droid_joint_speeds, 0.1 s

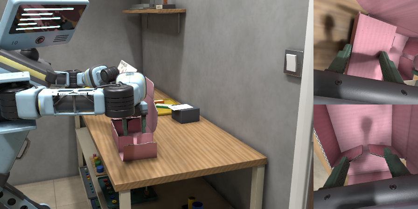R joints 121 30 -92 101 90 -89 -18, 503 -114 85, 2 -1 -100, 100 -2 2, 68. L joints 102 37 -70 110 74 -77 66, 528 86 97, 25 -38 -89, -9 -93 37, 56. Torso joints 364. Base. Camera 111 -1404 572, 34 90 -27, 93 -36 -2

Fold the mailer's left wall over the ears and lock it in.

[0.01, -0.02, 0.00, 0.06, -0.01, -0.01, 0.07, 0.38, 0.18, -0.39, -0.60, 0.27, -1.21, -0.71, 0.53, 0.55, 0.004, 0.000, 0.000, 0.00]
